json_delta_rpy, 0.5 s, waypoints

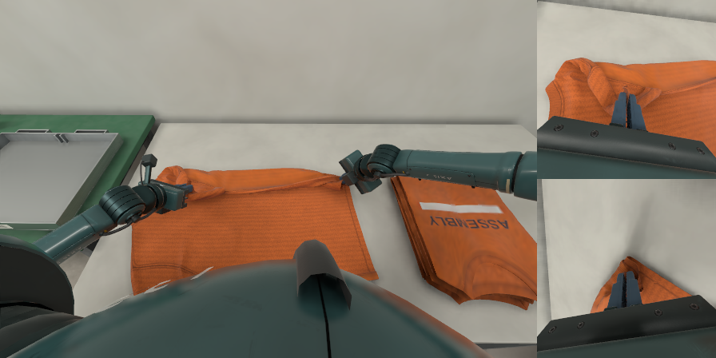R 592 -145 841, 46 18 -87, -60 -66 -45, 4. L 448 314 873, 74 -12 -66, -15 -99 1, 4. Base. Head 10 50. Camera 105 13 1378, 63 11 -77, 17 -98 0

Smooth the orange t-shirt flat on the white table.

{"right": {"position": {"x": -7.5, "y": -2.5, "z": -10.8}, "rotation": {"roll": 0.0, "pitch": 0.1, "yaw": 0.0}, "grip": 0.01}, "left": {"position": {"x": -11.6, "y": -2.5, "z": -28.2}, "rotation": {"roll": 0.0, "pitch": 0.0, "yaw": -0.6}, "grip": 0.05}, "base": {"forward": -0.1, "left": 0.0, "turn_left": 0.0}}
